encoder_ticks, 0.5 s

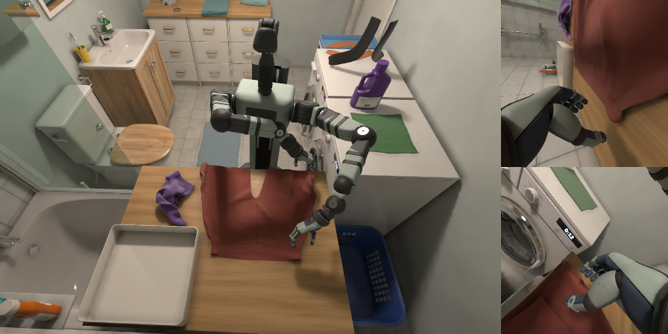R joints 115 -13 84 98 39 -11 -67, 265 237 915, 0 -1 -100, -19 98 -1, 48, tips 13 9 104, 17 70 105, 3 70 105, -11 70 102. L joints 117 51 52 83 23 -22 -133, 634 271 909, 55 10 -83, -19 98 -1, 57, tips 12 -4 104, 17 -74 105, 3 -75 105, -10 -75 102. Torso joints 639. Base. Camera 965 136 1821, -57 -13 -81, -22 98 0
3362,1904,3009,3168,2490,1921,1286,48,13,9,104,17,70,105,3,70,105,-11,70,102,3381,2630,2638,2994,2312,1795,539,57,12,-4,104,17,-74,105,3,-75,105,-10,-75,102,639,0,0,2048

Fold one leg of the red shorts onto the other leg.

3309,1801,3015,3053,2517,1943,1251,49,13,9,105,17,70,105,3,70,105,-11,70,102,3381,2629,2638,2995,2312,1796,539,58,12,-4,104,17,-74,105,3,-74,105,-10,-75,102,639,0,0,2048
